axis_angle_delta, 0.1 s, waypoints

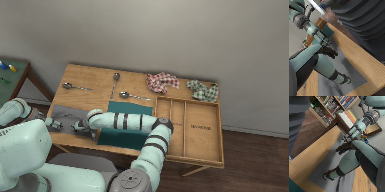R 306 71 43, 0 2 -100, 1 100 2, 70, tips 13 -2 104, 18 80 106, 3 81 105. L 306 237 42, 0 -1 -100, 0 100 -1, 70, tips 12 2 104, 18 -80 106, 3 -80 105. Base. Camera 56 -245 985, 47 3 -88, 13 -99 3

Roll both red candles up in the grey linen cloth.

right position: -0.2 -0.2 -0.8; rotation: -0.12 -0.42 -0.90 0.6; gripper: 7.0; thumb: 0.0 0.1 0.0; index: 0.0 0.0 0.0; middle: 0.0 -0.1 0.0
left position: -0.1 0.1 -0.8; rotation: -0.05 0.11 0.99 0.5; gripper: 6.9; thumb: 0.0 0.0 0.0; index: 0.0 0.1 0.0; middle: 0.0 0.0 0.0
base: 0.0 0.0 0.0
